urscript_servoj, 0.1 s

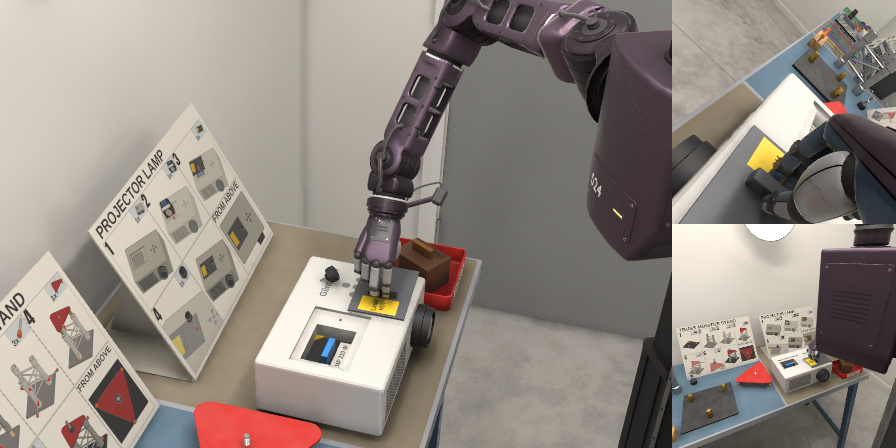R joints 60 78 -119 97 -24 18 67, 300 -320 927, 1 0 -100, 44 90 0, 7, tips 12 30 106, 19 49 107, 4 49 106, -9 34 55, -18 33 50. Torso joints 873. Base. Camera 641 911 1926, -17 -81 -57, -98 19 2
servoj([1.0469, 1.3695, -2.0810, 1.6948, -0.4265, 0.3170, 1.1621])
rq_move(234)
set_thumb([0.012, 0.030, 0.106])
set_index([0.019, 0.049, 0.107])
set_middle([0.004, 0.049, 0.106])
set_ring([-0.009, 0.034, 0.055])
set_little([-0.018, 0.033, 0.050])
set_torso([0.873])
set_base([0.000, 0.000, 0.0000])

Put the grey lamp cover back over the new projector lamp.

servoj([1.1757, 1.3684, -2.1662, 1.7456, -0.5543, 0.3006, 1.3253])
rq_move(255)
set_thumb([0.014, 0.054, 0.096])
set_index([0.017, 0.035, 0.101])
set_middle([0.004, 0.040, 0.101])
set_little([-0.018, 0.033, 0.049])
set_base([0.000, 0.000, 0.0001])
